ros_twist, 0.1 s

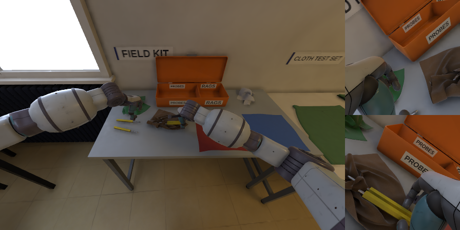R 739 -60 825, 0 0 -100, 100 4 0, 12, tips 24 34 134, 26 79 136, 8 55 81. L 751 221 902, -1 0 -100, -98 19 1, 29, tips 24 -24 134, 25 -92 136, 9 -55 92. Base. Head 0 45. Camera 196 0 1448, 71 0 -71, 0 -100 0

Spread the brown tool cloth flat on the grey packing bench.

right_twist: {linear: {x: 0.000, y: 0.000, z: 0.000}, angular: {x: 0.00, y: 0.00, z: 0.00}}
right_gripper: {position: 0.000}
right_thumb: {thumb_x: 0.000, thumb_y: 0.000, thumb_z: 0.000}
right_index: {index_x: 0.000, index_y: 0.000, index_z: 0.000}
right_middle: {middle_x: 0.000, middle_y: 0.000, middle_z: 0.000}
left_twist: {linear: {x: -0.020, y: -0.104, z: 0.030}, angular: {x: 0.00, y: 0.00, z: 0.00}}
left_gripper: {position: 0.032}
left_thumb: {thumb_x: 0.000, thumb_y: -0.007, thumb_z: -0.015}
left_index: {index_x: 0.008, index_y: 0.020, index_z: -0.025}
left_middle: {middle_x: 0.000, middle_y: 0.000, middle_z: 0.000}
cmd_vel: {linear: {x: 0.000, y: 0.000}, angular: {z: 0.00}}
head: {pan: 0.00, tilt: 0.00}
